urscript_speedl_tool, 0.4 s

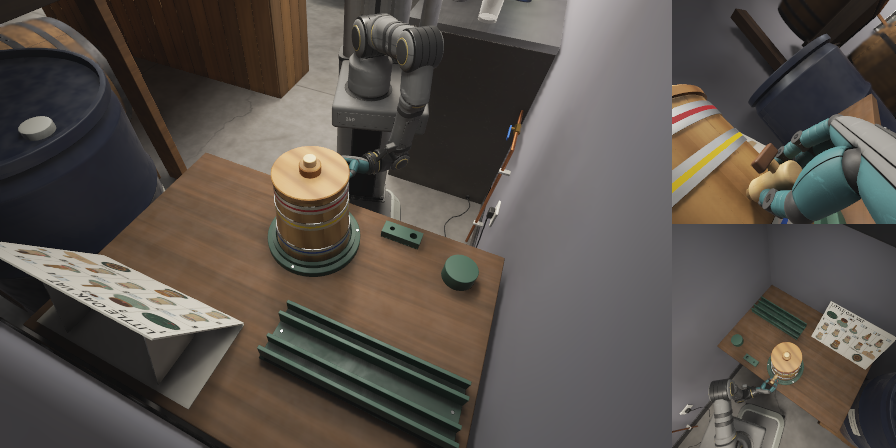R 10 671 692, -44 -1 -90, -89 -10 44, 14, tips 12 27 104, 20 53 105, 5 53 105. Base. Camera 1557, 1 78 63, 100 -2 0

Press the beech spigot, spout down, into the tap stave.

speedl(in_tool([-0.001, -0.001, 0.009, 0.00, 0.00, 0.00]), a=5)
rq_move(255)
set_thumb([0.000, 0.000, 0.000])
set_index([0.000, 0.000, 0.000])
set_middle([0.000, 0.000, 0.000])
set_base([0.000, 0.000, 0.000])
